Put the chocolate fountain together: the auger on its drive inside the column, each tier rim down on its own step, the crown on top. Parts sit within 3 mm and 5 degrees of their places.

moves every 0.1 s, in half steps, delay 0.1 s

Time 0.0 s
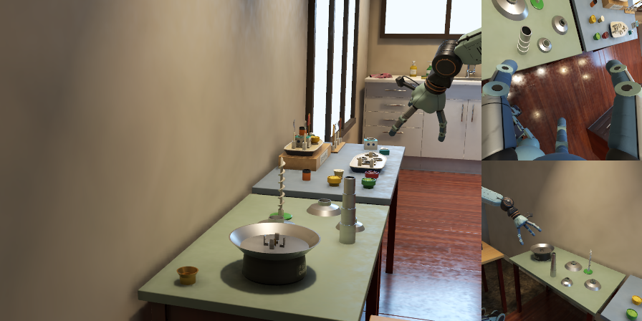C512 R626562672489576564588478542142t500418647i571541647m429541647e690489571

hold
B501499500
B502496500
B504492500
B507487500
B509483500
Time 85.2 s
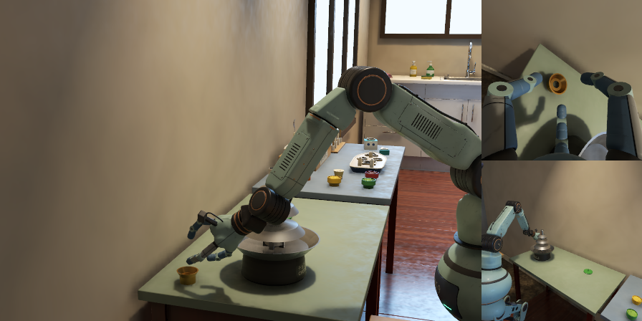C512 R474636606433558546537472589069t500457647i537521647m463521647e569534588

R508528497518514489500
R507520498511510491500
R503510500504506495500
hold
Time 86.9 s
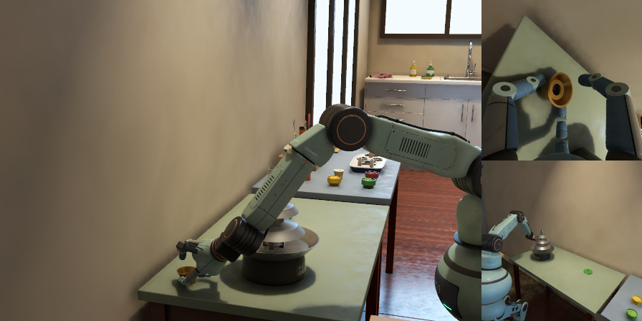C512 R465652615443558559542459581060t500462647i533519646m467519646e560553590

R493502508
hold
hold
Rt500506500i495497500m505498500
Rt500502500i498499500m502499500
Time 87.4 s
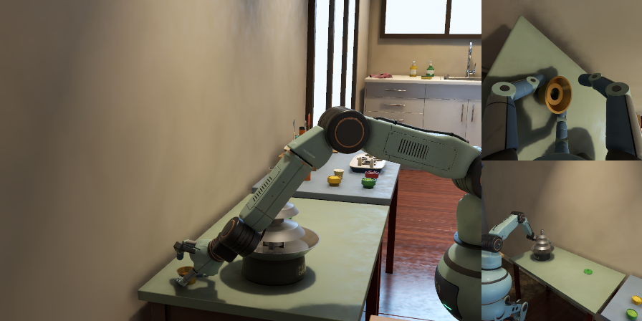C512 R464652616443558559542460581060t500462647i533519646m467519646e560554590

Rt500505499i494496499m506497499
Rt500505500i496498500m504498500
hold
Rt500499501i497498501m499501501
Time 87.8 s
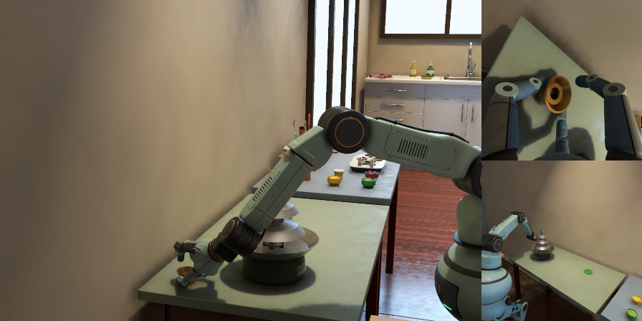C512 R464652616443557559542460581048t500468646i527516646m472517646e560554590

Rt500501500i499499500m501498500
Rt500505498i495497498m506495498
Rt500509497i492495496m510493496
Ri493496497m509494497
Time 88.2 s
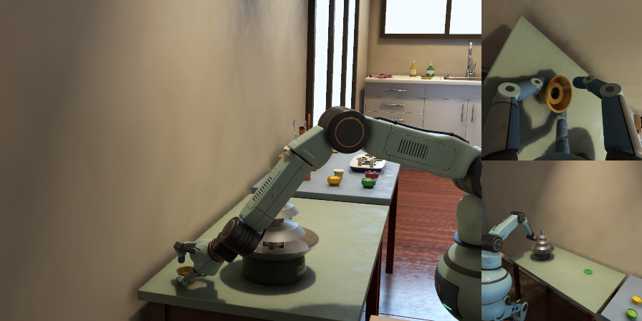C512 R464652616443557559542460581042t500469646i522513645m473517646e560553590

Rt500508498i495497498m509493497
hold
Ri499499500m507491497
hold
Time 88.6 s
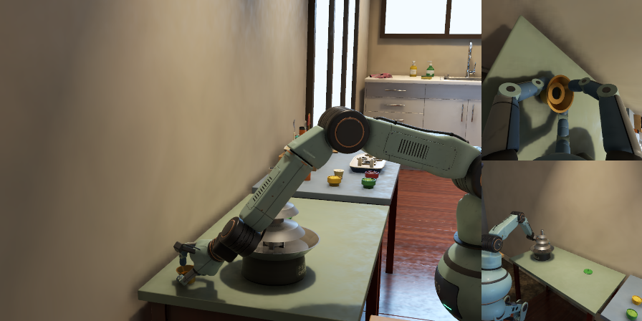C512 R464652616443557559542460581037t500470646i518510643m475518646e560554590

hold
R500488500
R500474500m506490498
R503458500
R506444502500498500500
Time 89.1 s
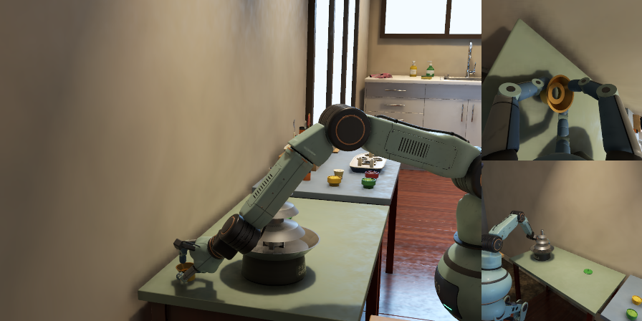C512 R464648616443557559542459581038t500470646i518510643m475517646e561549590

R512424505500496500500
R519410508500494500500
R525402511500492500500
R528400516501492498500
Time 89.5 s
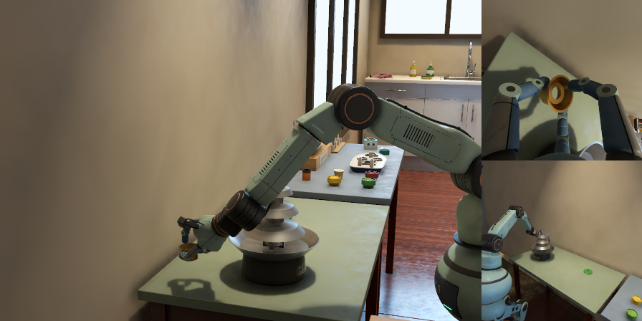C512 R467631618440557556539460583038t500470646i518510643m474517647e569533593

R531402522501492498500m506490496
R535406524500492500500
R537406524500492500500
R543404524500494500500
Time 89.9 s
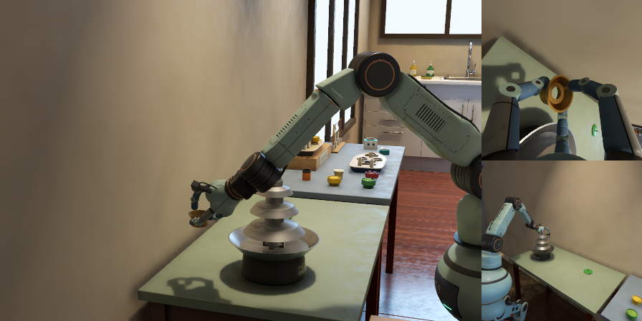C512 R474609622437557552533459585038t500470646i518510643m474517646e583516597

R549408523500494500500
R553410521498492499500
R557414520500492497500
R562418516501492498500
